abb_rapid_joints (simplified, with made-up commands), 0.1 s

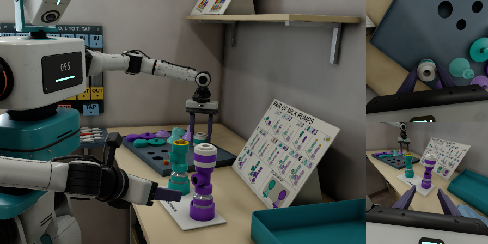R joints 57 72 -75 107 -38 35 -78, 477 -156 149, 31 86 -41, 94 -34 0, 73. L joints 73 78 -83 71 90 -80 -96, 418 599 51, 0 0 -100, -100 -3 0, 59. Torso joints 381. Base. Camera 714 -959 529, -23 94 -25, 97 24 3
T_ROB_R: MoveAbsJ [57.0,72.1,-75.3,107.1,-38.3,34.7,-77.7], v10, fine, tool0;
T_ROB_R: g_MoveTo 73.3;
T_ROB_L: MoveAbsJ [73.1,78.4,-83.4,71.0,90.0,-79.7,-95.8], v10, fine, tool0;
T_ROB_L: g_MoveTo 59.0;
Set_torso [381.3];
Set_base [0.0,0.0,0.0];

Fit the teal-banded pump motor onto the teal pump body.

T_ROB_R: MoveAbsJ [57.0,72.1,-75.2,107.1,-38.2,34.7,-77.8], v10, fine, tool0;
T_ROB_L: MoveAbsJ [74.7,79.1,-82.3,72.2,89.5,-82.3,-95.5], v80, fine, tool0;
T_ROB_L: g_MoveTo 48.3;
